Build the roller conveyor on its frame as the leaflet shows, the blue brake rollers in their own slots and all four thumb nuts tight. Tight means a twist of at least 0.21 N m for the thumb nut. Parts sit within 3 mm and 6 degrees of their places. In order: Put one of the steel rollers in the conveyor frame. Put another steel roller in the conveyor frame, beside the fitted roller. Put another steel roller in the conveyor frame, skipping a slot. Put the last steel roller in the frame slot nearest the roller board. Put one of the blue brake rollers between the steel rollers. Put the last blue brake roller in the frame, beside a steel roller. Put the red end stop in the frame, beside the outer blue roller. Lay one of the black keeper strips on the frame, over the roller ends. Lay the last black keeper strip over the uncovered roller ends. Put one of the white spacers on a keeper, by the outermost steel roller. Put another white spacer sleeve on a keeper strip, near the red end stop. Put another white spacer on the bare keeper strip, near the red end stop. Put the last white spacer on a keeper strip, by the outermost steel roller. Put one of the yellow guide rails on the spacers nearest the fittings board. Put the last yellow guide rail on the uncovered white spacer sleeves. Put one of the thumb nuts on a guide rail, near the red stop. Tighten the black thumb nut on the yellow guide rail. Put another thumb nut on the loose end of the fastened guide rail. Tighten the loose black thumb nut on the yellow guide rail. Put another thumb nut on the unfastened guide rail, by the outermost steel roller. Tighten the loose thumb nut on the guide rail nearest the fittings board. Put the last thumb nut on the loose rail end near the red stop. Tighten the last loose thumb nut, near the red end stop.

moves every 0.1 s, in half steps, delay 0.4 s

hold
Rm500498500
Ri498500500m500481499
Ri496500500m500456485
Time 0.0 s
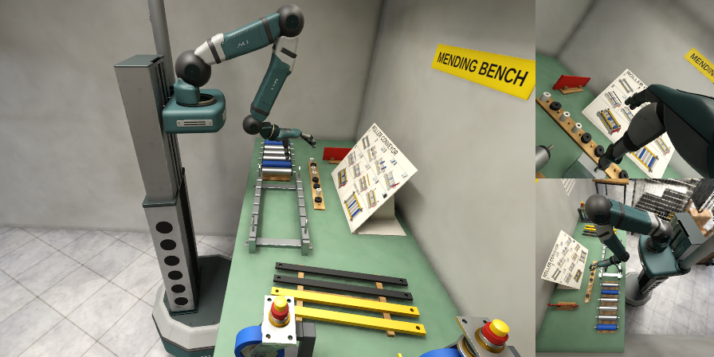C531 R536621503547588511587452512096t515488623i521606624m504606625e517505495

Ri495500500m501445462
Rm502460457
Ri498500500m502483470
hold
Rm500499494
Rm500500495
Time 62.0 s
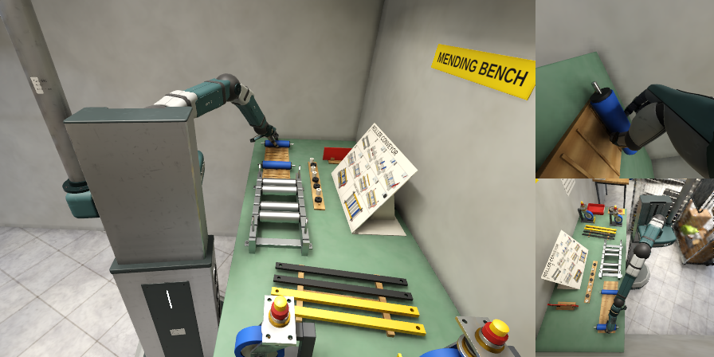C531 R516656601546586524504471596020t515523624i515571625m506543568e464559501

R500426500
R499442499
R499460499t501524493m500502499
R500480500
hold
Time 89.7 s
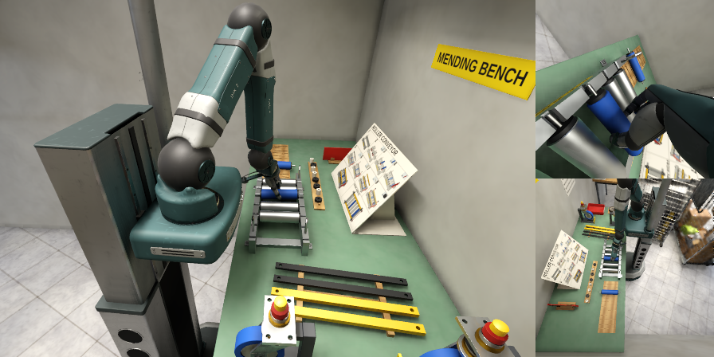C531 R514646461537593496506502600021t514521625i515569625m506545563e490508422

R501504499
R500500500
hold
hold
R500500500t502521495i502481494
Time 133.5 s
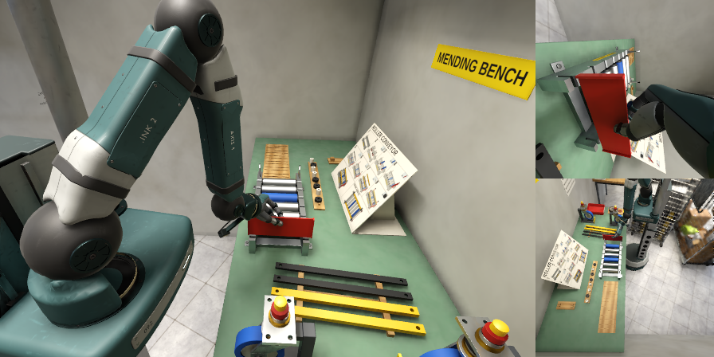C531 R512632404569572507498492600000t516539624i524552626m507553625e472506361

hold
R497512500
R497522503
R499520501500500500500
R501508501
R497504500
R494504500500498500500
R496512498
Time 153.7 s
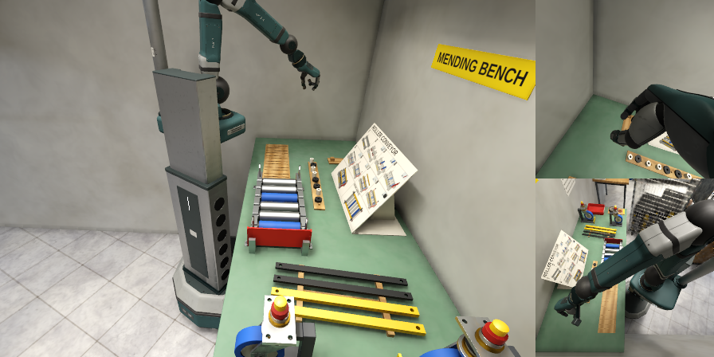C531 R551574583501591542598507483015t515526624i515568625m506543575e449484535

B525498416
B524498419
B523498422
R500500500 B522498426
B520498430
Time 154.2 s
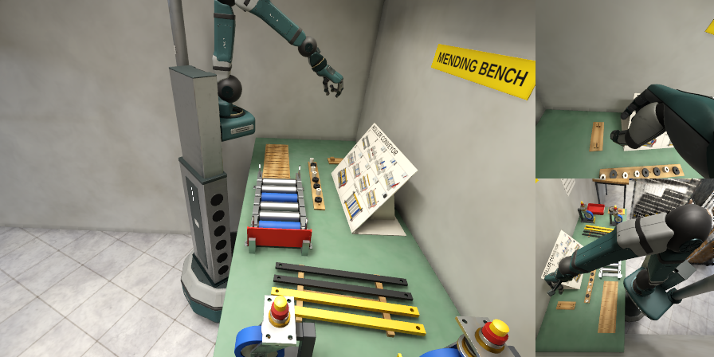C531 R576574551515591539586507450015t515526624i515568625m506543575e462484540

B519498436
B517498442
B516499448
B513499454
B511499460
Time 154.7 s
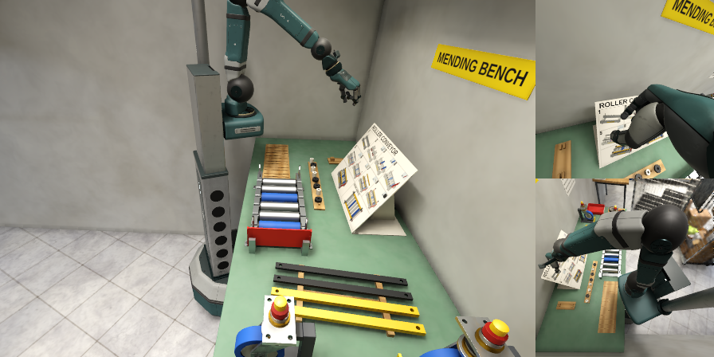C531 R586574521525591533570507429015t515526624i515568625m506543575e474484542

B509499467
B508499475
R501500501 B505499483
B503499490
hold
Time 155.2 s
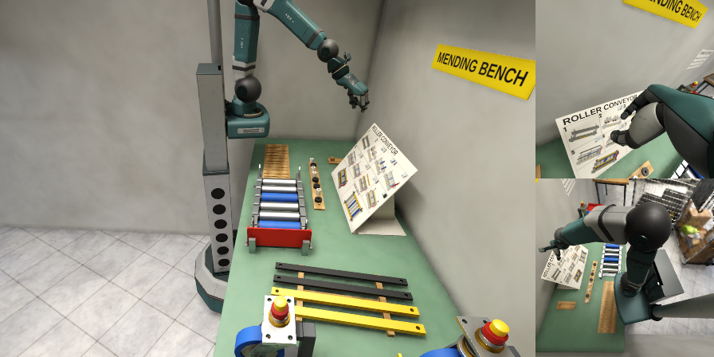C531 R589574503530591529557507418015t515526624i515568625m506543575e482484541

hold
hold
R492512480500504500500 B500500500
R483528456499510501500
R476542432499516501500
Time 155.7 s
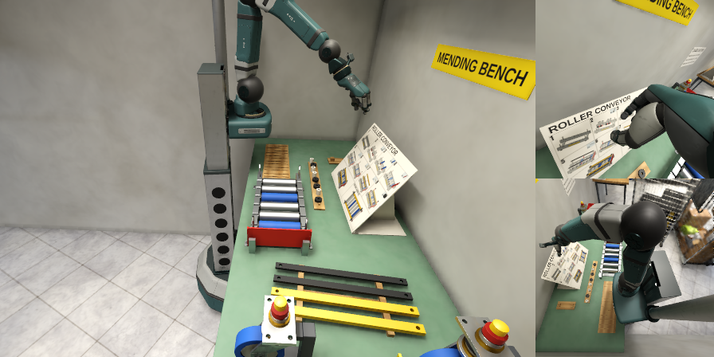C531 R589574496532591527553507415015t515526624i515568625m506543575e485484540

R472548419497518500500
R467552410497520500500
R464554407497520500500
R464554404497520500500
R464554404497520500500
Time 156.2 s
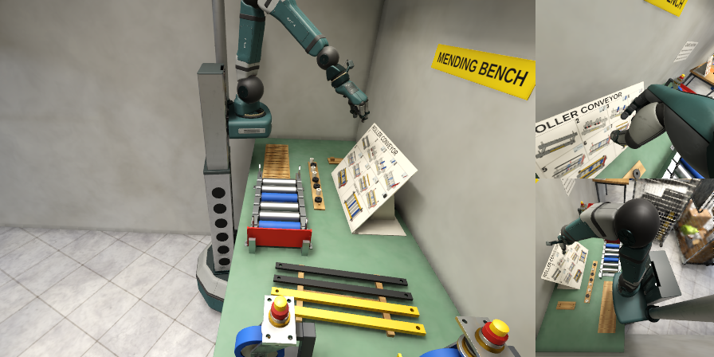C531 R586581487533591524546507411015t515526624i515568625m506543575e488484538

R464554404497518500500
R463554403497518500500
R463554403497518500500
R461554404497518500500
R461554404497518500500
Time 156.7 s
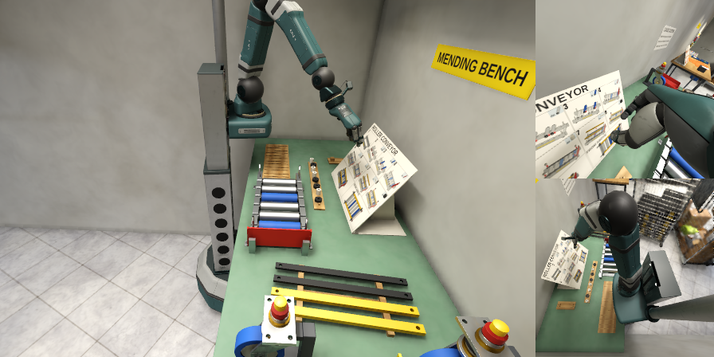C531 R578594464537591516530505405015t515526624i515568625m506543575e498486527

R461556404499518499500
R461556404499518499500
R461554404499518499500
R463554406499518499500
R463554406497518497500
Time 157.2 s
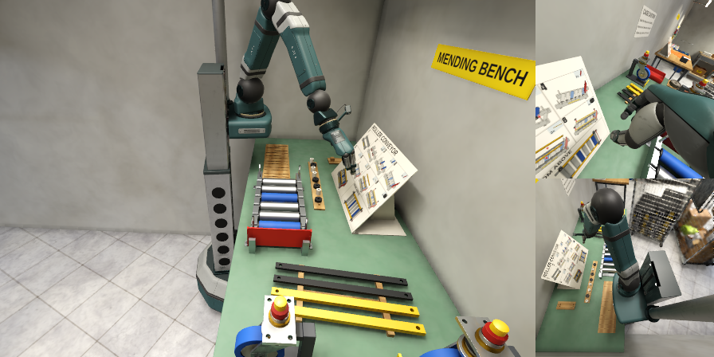C531 R570609440539592509514504401015t515526624i515568625m506543575e507493511

R460554406497518497500
R460554406499516499500
R461552407500516497500
R461552407500516497500
R458550407499518496500
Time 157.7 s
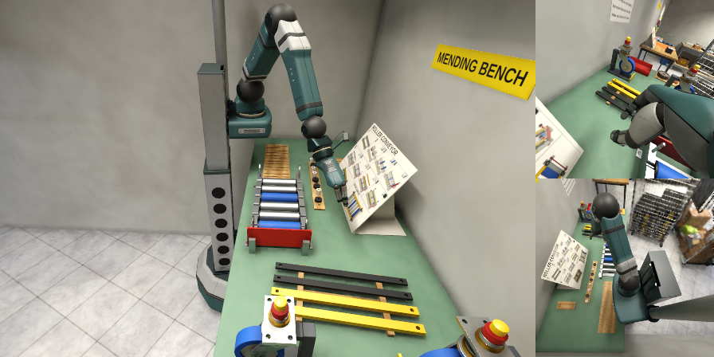C531 R562623416541591502499503400015t515526624i515568625m506543575e511505493

R458550407499516496500
R467548419499514496500
R476548434499512496500
R488540456499510496500
R499530476
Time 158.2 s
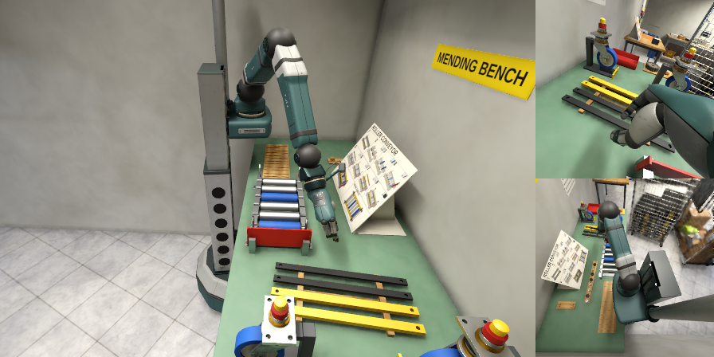C531 R554635394543590497486504401015t515526624i515568625m506543575e510520477

R502516490500502497500
hold
hold
hold
hold
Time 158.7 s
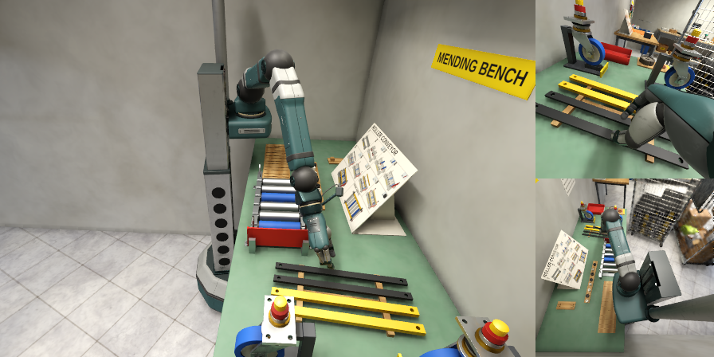C531 R549646379545589494477505403015t515526624i515568625m506543575e509535468

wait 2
R513522502500498500500
R527542502501496501500
R528548501501494501500
R523540498
R516532499500498500500
R513524499500498500500t499505500i500496500
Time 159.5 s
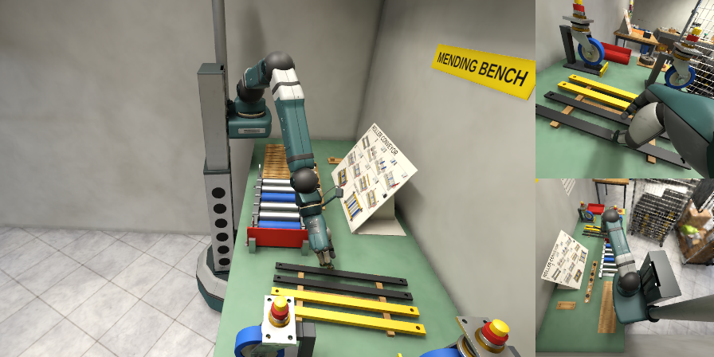C531 R550648379546589493477505403015t515526624i515568625m506543575e510537467

R508514500
R504508499t500505500i500496500
Rt500504500i500495500
R500500500t500499500
Rt500501500i500499500
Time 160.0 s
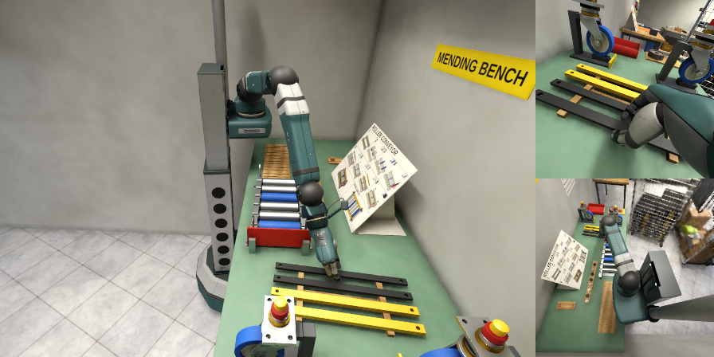C531 R555658379546589496480506402015t515526624i515568625m506543575e513546465

Rt501506498i501496498m500500499
Rt501511497i501493497m500500497
Rt501511497i501491497
R500496500t501509498m500500497
R500484500t501507498i501493498m500500497
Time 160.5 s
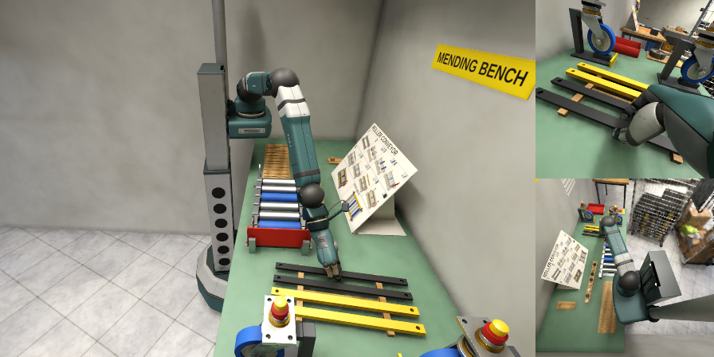C531 R556659379546589496480505402008t515530625i515563626m506543574e513547465

R499468501m500500497
R496444507t501506499i501494499m500500497
R490424515499500501500m500500497
R481408529t500505499i501495499m500500497
R472402543499500501500m500500497
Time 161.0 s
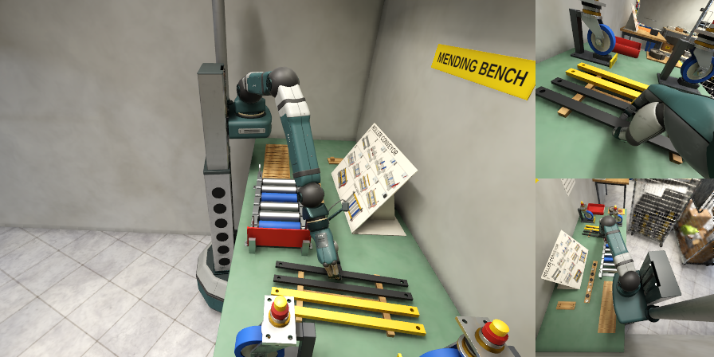C531 R556659379546589496480505402006t515532624i515562625m506544571e513546465

R466400552499500501500m500501498
R465400553497498503500
R465400550
R466402549500500503500
R469410546
